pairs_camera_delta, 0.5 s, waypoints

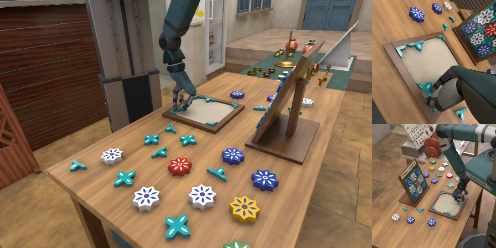R -27 -70 861, -36 76 54, 85 50 -13, 6, tips 15 32 124, 16 62 125, 7 44 72. Base. Camera 392, -4 -87 -49

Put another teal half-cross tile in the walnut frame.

position x=-10 y=-4 z=+9 rotation rx=+1.7 ry=+5.4 rz=+2.7 grip=-1 thumb thumb_x=+0 thumb_y=+0 thumb_z=+0 index index_x=+0 index_y=+0 index_z=+0 middle middle_x=+0 middle_y=+0 middle_z=+1 | base forward=+0 left=+0 turn_left=+0.0
